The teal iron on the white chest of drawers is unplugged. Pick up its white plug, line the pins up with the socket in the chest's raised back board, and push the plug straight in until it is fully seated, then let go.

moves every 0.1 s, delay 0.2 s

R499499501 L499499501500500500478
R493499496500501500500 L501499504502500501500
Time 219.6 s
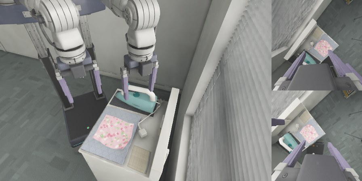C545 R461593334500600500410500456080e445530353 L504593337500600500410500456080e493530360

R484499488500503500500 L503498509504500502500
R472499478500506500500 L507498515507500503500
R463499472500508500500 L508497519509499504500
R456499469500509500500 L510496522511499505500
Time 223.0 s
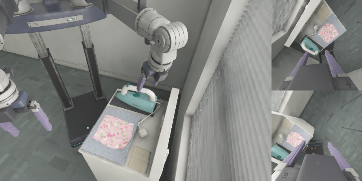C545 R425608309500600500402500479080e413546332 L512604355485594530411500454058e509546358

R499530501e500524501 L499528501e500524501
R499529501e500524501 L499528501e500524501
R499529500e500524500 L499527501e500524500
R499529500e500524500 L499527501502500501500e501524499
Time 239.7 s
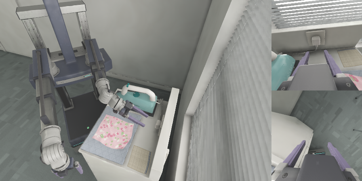C545 R425708309500600500402500479080e413645331 L517674364584545471467500406052e456645406

hold
hold
hold
hold
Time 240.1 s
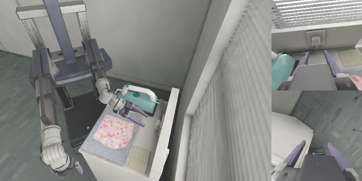C545 R425708309500600500402500479080e413645331 L517674364584545471467500406052e456645406

done
